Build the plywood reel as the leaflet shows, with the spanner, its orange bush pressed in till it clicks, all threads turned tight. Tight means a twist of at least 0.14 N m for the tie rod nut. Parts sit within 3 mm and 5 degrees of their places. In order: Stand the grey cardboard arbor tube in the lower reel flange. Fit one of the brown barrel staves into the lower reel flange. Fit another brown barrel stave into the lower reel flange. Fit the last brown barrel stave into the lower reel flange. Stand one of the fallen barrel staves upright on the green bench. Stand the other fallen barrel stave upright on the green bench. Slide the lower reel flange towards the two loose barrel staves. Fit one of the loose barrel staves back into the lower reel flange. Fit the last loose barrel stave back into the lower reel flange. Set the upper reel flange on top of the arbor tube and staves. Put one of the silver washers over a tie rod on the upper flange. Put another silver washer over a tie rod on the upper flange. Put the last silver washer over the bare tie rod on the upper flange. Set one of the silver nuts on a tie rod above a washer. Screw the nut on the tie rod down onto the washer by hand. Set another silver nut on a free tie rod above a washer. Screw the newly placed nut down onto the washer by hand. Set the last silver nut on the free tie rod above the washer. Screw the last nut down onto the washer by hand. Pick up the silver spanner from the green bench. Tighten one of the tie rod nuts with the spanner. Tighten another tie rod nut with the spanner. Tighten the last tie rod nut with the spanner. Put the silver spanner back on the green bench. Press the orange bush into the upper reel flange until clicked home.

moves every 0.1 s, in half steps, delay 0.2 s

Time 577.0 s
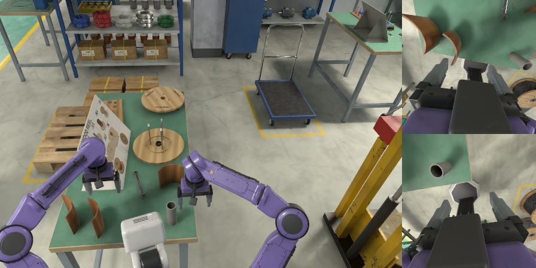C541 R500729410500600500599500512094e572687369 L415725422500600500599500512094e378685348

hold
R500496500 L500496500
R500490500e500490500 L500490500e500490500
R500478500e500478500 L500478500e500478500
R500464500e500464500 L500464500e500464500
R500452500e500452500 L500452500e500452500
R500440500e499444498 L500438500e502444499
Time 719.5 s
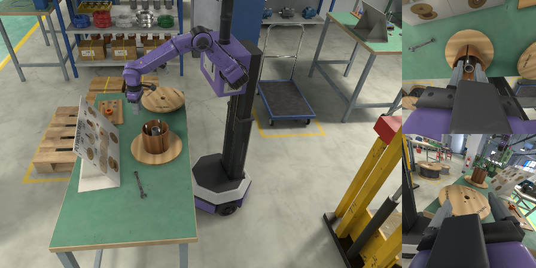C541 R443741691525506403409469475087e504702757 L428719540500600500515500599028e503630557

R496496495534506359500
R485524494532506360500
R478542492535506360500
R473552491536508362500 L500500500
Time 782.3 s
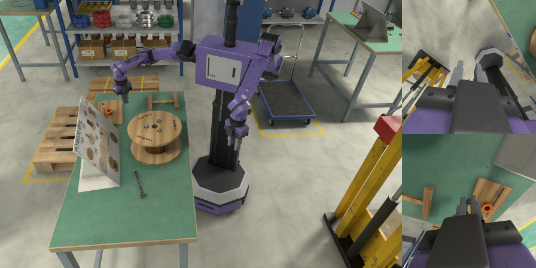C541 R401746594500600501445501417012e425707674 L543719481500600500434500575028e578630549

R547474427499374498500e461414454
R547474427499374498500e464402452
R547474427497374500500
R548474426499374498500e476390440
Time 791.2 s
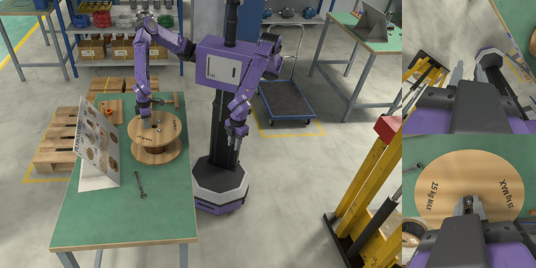C541 R437741539500600500452500588021e433643612 L543719481500600500434500575028e578630549

R500500500498346501500
R500500500501346502500e464548519
R500500500501346502500
R500500500501346502500
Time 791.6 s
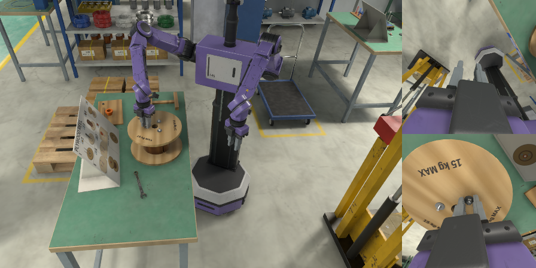C541 R437741539500600499403500523021e427651615 L543719481500600500434500575028e578630549

R498500501500346500500e476544514
R498500501500346500500
R498500501498346501500
R500500500498346501500e480542511
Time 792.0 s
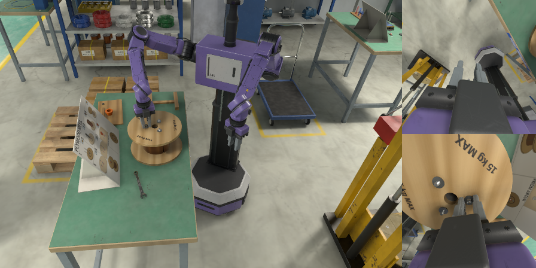C541 R437741539500600500418500443021e423658617 L543720481500600500434500575028e578630549

R500500500498346501500
R500500500501346502500
R500500500501346502500
R500500500501346502500e489532506
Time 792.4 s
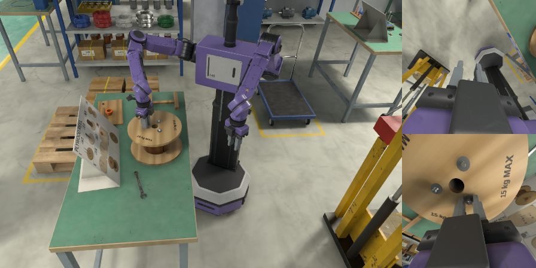C541 R437741539500600499487499401021e420664619 L543719481500600500434500575028e578630549

R500498500500346500500
R500500500500346500500
R500500500500346500500e491532507
R501500502500346500500
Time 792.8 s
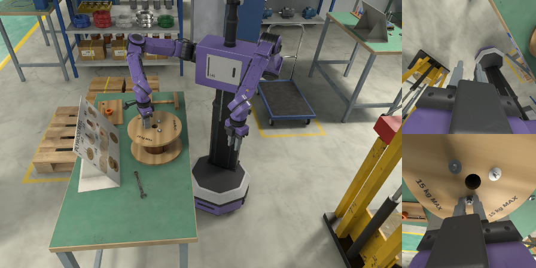C541 R437741539500600500565500424021e419668619 L543719481500600500434500575028e578630549

R500500500500346500500
R500500500500350500500
R500500500500364500500
R500500500500382500500e495524504
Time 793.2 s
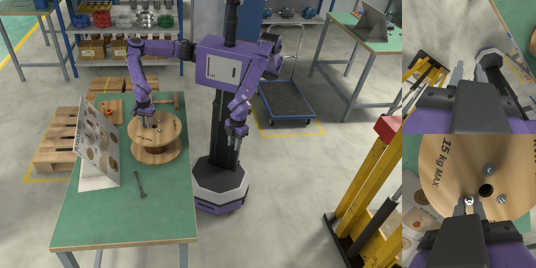C541 R437741539500600500600500497021e417672620 L543719481500600500434500575028e578630549

R502500499500396500500e494538505
R501500502500424500500e494542505
R500500500500454500500
hold
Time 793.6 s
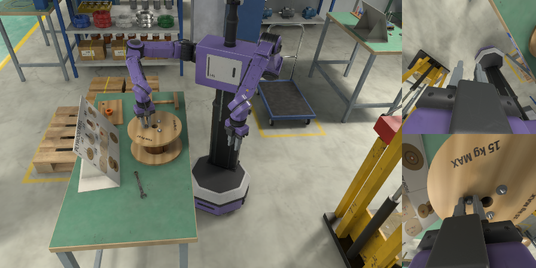C541 R437741539500600500581500558021e417677620 L543719481500600500434500575028e578630549

R500498500
hold
R500498500500500500479
hold
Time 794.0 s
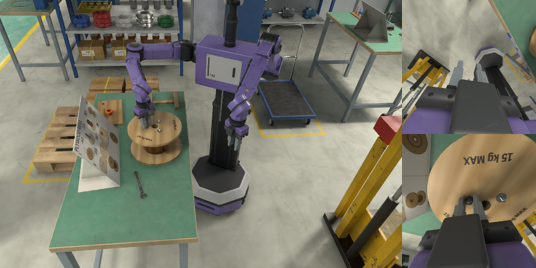C541 R437741539500600500572500569021e416679621 L543719481500600500434500575028e578630549

R500500500
hold
R500500500500502500500
R500500500500534500500
R500500500500578500500
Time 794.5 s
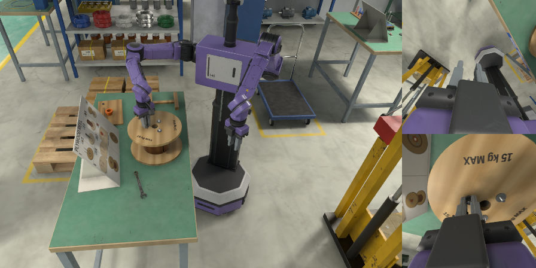C541 R437741539500600500572500569012e416679620 L543719481500600500434500575028e578630549

R500500500500620500500e502486499
R500500500500642500500
R500500500500650500500
R500500500500652500500
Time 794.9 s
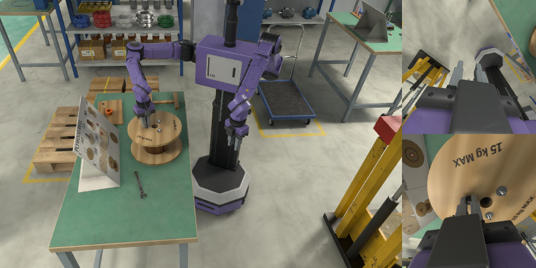C541 R437741539500600500597500525012e417677620 L543719481500600500434500575028e578630549

R500500500500654500500e503478500
R500500500500654500500
R500500500500654500500
R500500500500654500500e504478499
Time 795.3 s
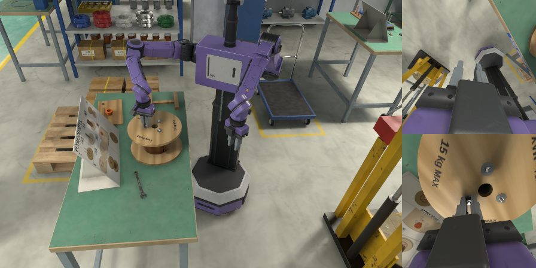C541 R437741539500600500584500445012e417673620 L543719481500600500434500575028e578630549

R500500500500654500500
R500500500500654500500
R500500500500654500500
R500500500500656500500e508474497
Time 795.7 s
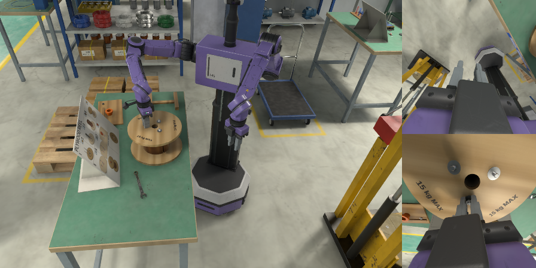C541 R437741539500600500515500401012e418669619 L543719481500600500434500575028e578630549

R500500500500656500500
R500500500500654500500
R500500500500654500500
R500498500500654500500e513466494
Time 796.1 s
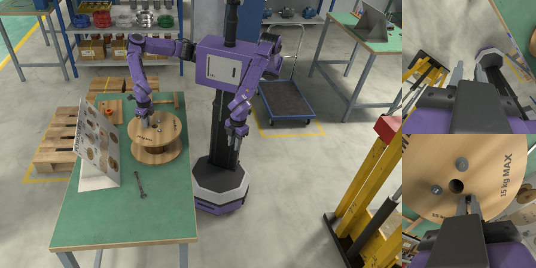C541 R437741539500600500436500423012e420664619 L543719481500600500434500575028e578630549

R500498500499654498500
R500498500499654498500
R500498500499654498500e520462489
R500498500500654500500
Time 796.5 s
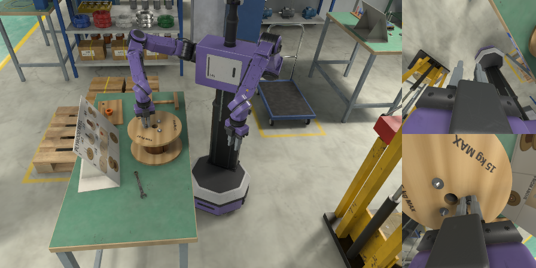C541 R437741539500600500401500485012e422659617 L543719481500600500434500575028e578630549

R500498500500654500500e524462489
R500498500500654500500
R500498500500656500500e530458486
R500498500499656498500
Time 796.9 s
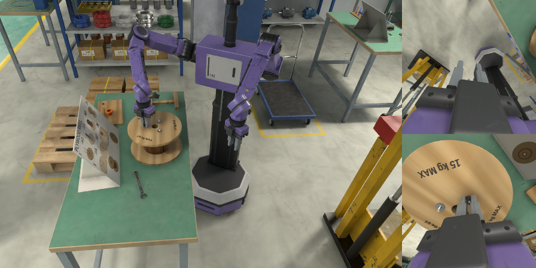C541 R437741539500600500422500563012e426652615 L543719481500600500434500575028e578631549

R500498500500654500500e538454480
R500498500500654500500
R500498500500654500500e547454478
R500498500500652500500
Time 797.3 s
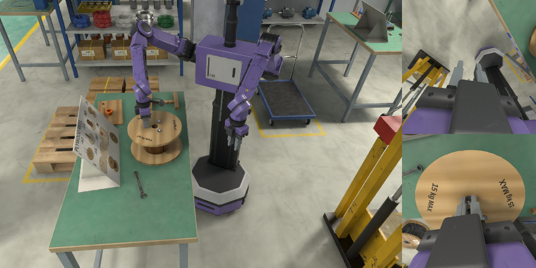C541 R437741539500600500506500600012e432645612 L543719481500600500434500575028e578630549

R500498500500622500500
R500498500500576500500
hold
hold
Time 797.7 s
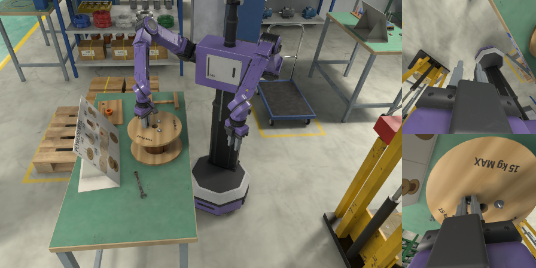C541 R437741539500600500566500575012e439639609 L543719481500600500434500575028e578630549

hold
hold
hold
hold
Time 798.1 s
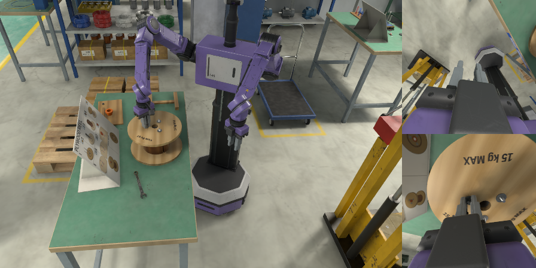C541 R437741539500600500572500569012e440639609 L543719481500600500434500575028e578630549

hold
R500496500
hold
hold
R500496500498500501510
R500496500498500501509
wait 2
R500500500500486500500e490508503
R500500500500444500500
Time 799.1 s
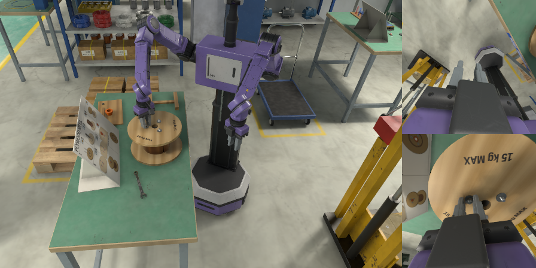C541 R437741539500600499572501569021e440638609 L543719481500600500434500575028e578630549

R500500500500400500500e459532519
R501500502501368502500
R501500502501354502500e450548524
R500500500501348502500
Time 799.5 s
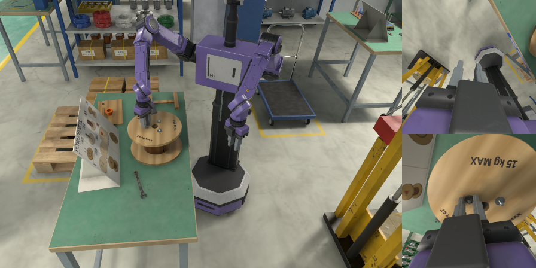C541 R437741539500600499538501592021e435642611 L543719481500600500434500575028e578630549

R500500500500346500500e453552522
R497500500500346500500
R498500501500346500500e462550520
R498500501501346502500
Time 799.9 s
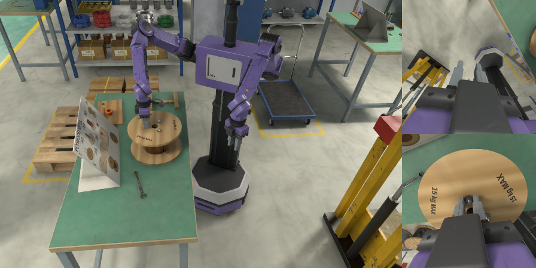C541 R437741539500600500468500595021e428649615 L543719481500600500434500575028e578630549

R500500500501346502500e471546515
R500500500501346502500
R500500500500346500500
R500500500500346500500e480540511
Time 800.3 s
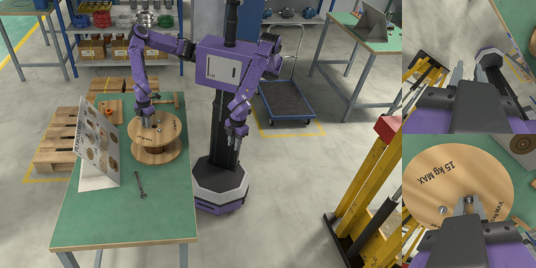C541 R437741539500600500408500539021e423656617 L543719481500600500434500575028e578630549

R500500500500346500500
R500500500500346500500
R500500500500346500500e486536508
R500500500498346501500
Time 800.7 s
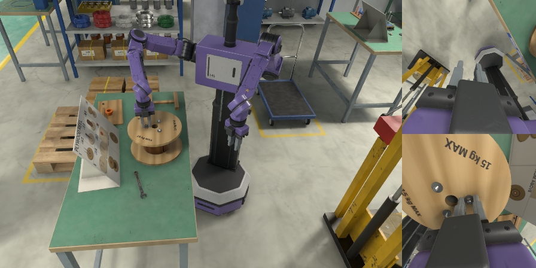C541 R437741539500600500409500458021e421662618 L543719481500600500434500575028e578630549

R500500500498346501500
R500500500498346501500e489532506
R498500501501346502500
R500500500501346502500
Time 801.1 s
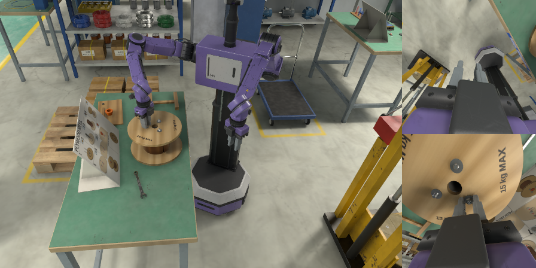C541 R437741539500600499470499404021e419667619 L543719481500600500434500575028e578630549

R500500500501346502500e492530506
R500500500500346500500
R500500500500346500500
R500500500500346500500
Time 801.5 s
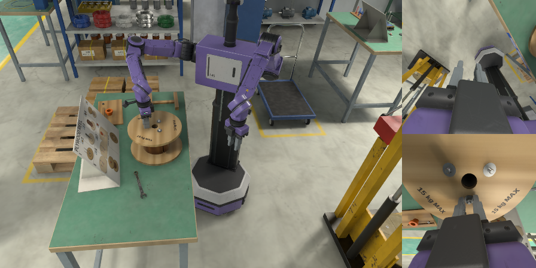C541 R437741539500600500551500414021e418672620 L543719481500600500434500575028e578630549

R500500500500346500500e495526504
R501500502500346500500
R500500500500346500500
R498500501500346500500
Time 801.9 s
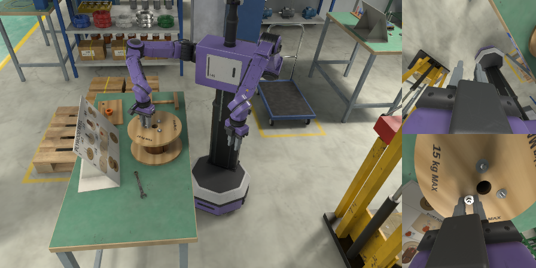C541 R437741539500600500600500491021e417675620 L543719481500600500434500575028e578630549

R500500500500360500500e497524502
R500500500500400500500
hold
R500502500
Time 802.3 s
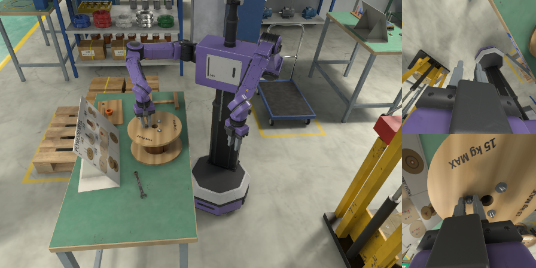C541 R437741539500600500582500557021e417679620 L543719481500600500434500575028e578630549

hold
hold
R500500500500500500479
hold
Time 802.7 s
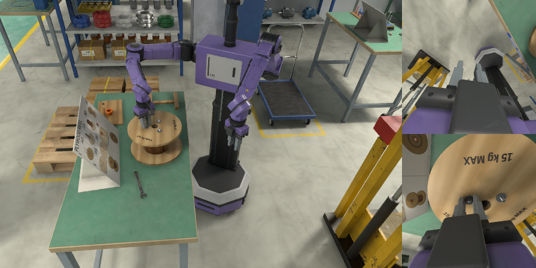C541 R437741539500600500572500569021e416679620 L543719481500600500434500575028e578630549

R500500500
hold
R500500500500514500500
R500500500500556500500
R500500500500600500500
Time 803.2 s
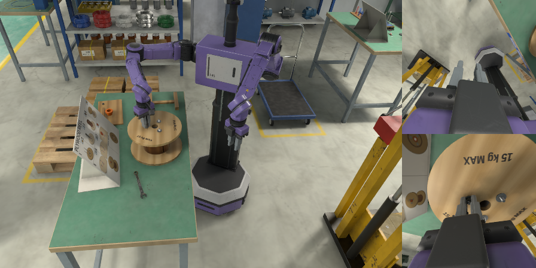C541 R437741539500600500573500568012e416679620 L543719481500600500434500575028e578630549

R500500500500632500500e501482502
R500500500500646500500
R500500500500652500500
R500500500500654500500e503478500
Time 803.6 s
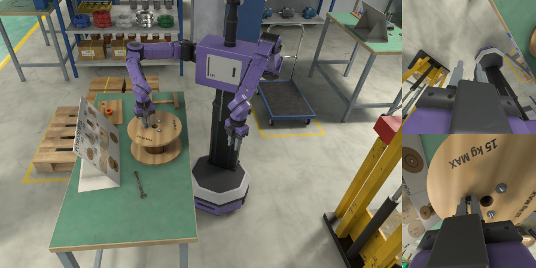C541 R437741539500600500597500525012e417677620 L543719481500600500434500575028e578630549

R500500500500654500500
R500500500500654500500
R500500500500654500500e504476499
R500500500500654500500
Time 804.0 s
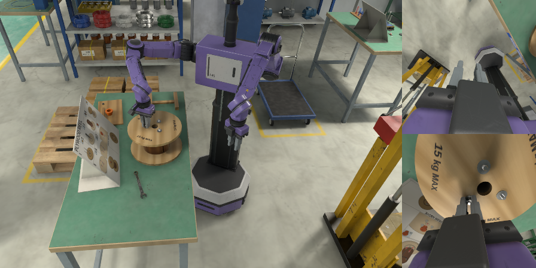C541 R437741539500600500584500445012e417673620 L543719481500600500434500575028e578630549

R500500500500654500500
R500500500500656500500e508472497
R500500500500656500500
R500498500500654500500e508476497
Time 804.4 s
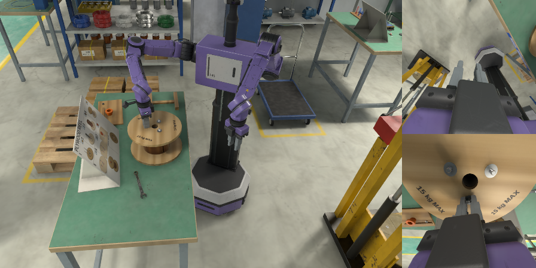C541 R437741539500600500515500401012e418668619 L543719481500600500434500575028e578630549

R500498500500654500500
R500498500500654500500
R500498500500654500500e512468496
R500498500500654500500
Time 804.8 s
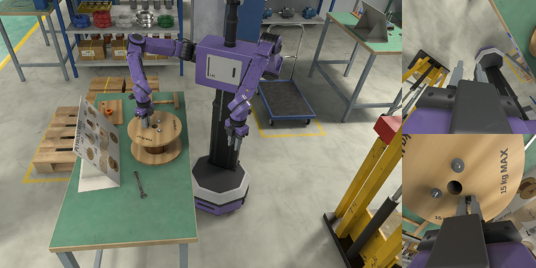C541 R437741539500600500429500430012e420664619 L543719481500600500434500575028e578630549

R500498500500654500500
R500498500499654498500e517464492
R500498500499656498500
R500498500499654498500e521462491
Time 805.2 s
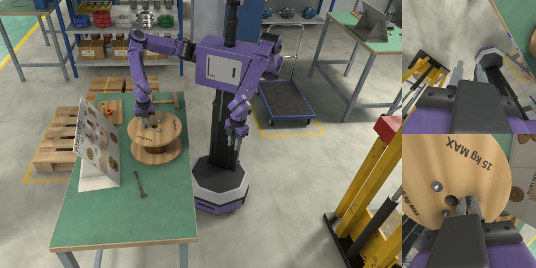C541 R437741539500600500400500506012e422658617 L543719481500600500434500575028e578630549

R500498500500654500500
R500498500500654500500e527458486
R500498500500654500500
R500498500500656500500e533456484
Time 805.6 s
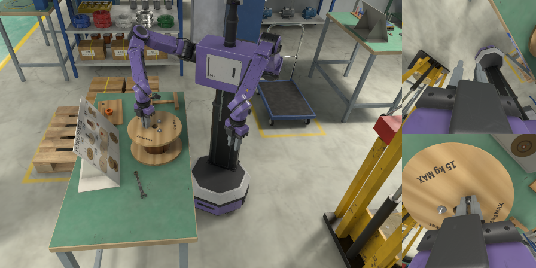C541 R437741539500600500437500578012e426652615 L543719481500600500434500575028e578630549

R500498500500654500500
R501498502500654500500e542454479
R501498502500654500500
R501498502500640500500
